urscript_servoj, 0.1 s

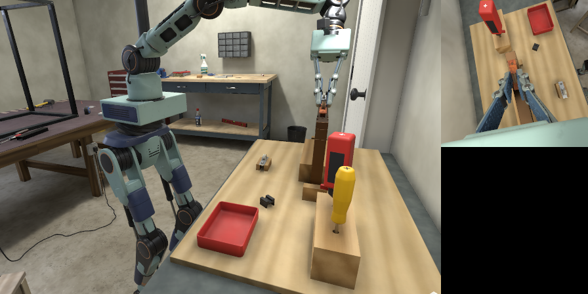R joints 3 57 38 50 -61 89 -72, 698 5 269, 10 -49 -87, -98 -19 0, 12. Torso joints 416. Camera 835 -728 398, -50 79 -35, 85 53 -3
servoj([0.0480, 1.0026, 0.6614, 0.8791, -1.0583, 1.5507, -1.2639])
rq_move(232)
set_torso([0.416])

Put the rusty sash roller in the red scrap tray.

servoj([0.0960, 0.9541, 0.7064, 0.9301, -1.0722, 1.5604, -1.2825])
rq_move(240)
set_torso([0.415])
